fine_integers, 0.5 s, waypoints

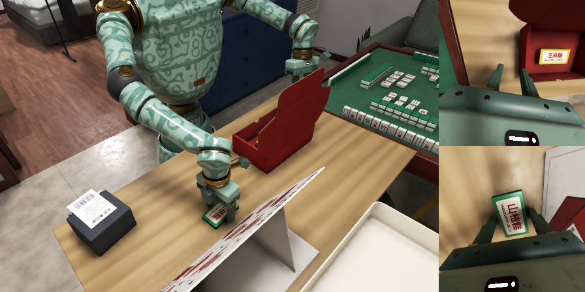R 619 -325 796, 1 0 -100, 100 7 1, 70. L 520 165 912, 20 -15 -97, -24 -97 10, 36. Base. Camera 995 -633 1442, -58 49 -65, 68 73 -5
61859,-32544,79580,21387,22925,190,7040,51950,16521,91171,29797,-3459,3325,3600,0,0,0

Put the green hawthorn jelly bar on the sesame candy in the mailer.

61896,-32522,79648,21377,22970,171,6280,51930,16506,91175,29798,-3460,3325,3600,2,1,1
